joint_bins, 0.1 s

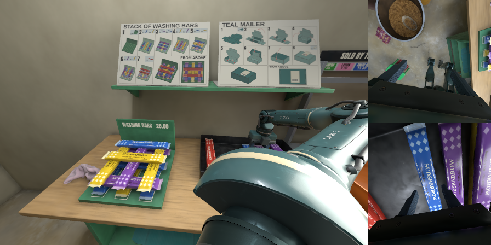R joints 66 126 -96 79 -71 68 12, 62 -726 76, 0 -2 -100, -89 -46 1, 59. L joints 144 42 -119 94 -52 98 -136, 423 229 361, 0 0 -100, 0 -100 0, 110. Torso joints 348. Base. Head -55 26. Camera 82 -75 507, 52 -74 -44, -82 -57 0

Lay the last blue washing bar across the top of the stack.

131 124 118 125 129 120 127 136 128 128 128 128 128 128 128 255 128 128 128 128 128 128
